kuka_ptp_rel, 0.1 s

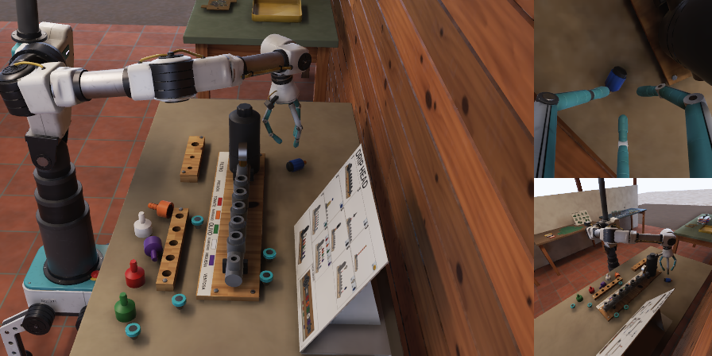R joints 108 13 -109 58 -74 73 102, 715 26 102, 15 9 -98, -50 87 0, 48, tips 0 -30 200, 26 15 200, -26 15 200. Torso joints 270. Base. Camera 652 -1530 1024, 0 83 -56, 100 2 2

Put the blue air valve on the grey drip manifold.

PTP_REL {A1 -0.44, A2 -0.05, A3 -0.09, A4 -0.03, A5 -0.26, A6 -0.39, A7 0.07}
GRIP(47.7)
